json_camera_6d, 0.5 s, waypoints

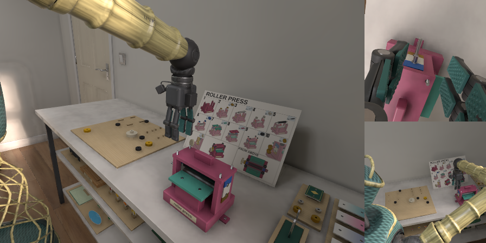R -11 30 612, -6 94 35, 66 -22 72, 52. Base. Camera 442, 7 -93 -35
{"arm": {"position": [-0.011, 0.030, 0.612], "rotation": [-0.748, -0.276, 0.603, 0.660, -0.223, 0.717], "gripper": 0.052}, "base": [0.000, 0.000, 0.000]}

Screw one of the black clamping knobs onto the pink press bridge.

{"arm": {"position": [-0.126, 0.030, 0.749], "rotation": [-0.771, -0.268, 0.577, 0.633, -0.224, 0.741], "gripper": 0.052}, "base": [0.000, 0.000, 0.000]}
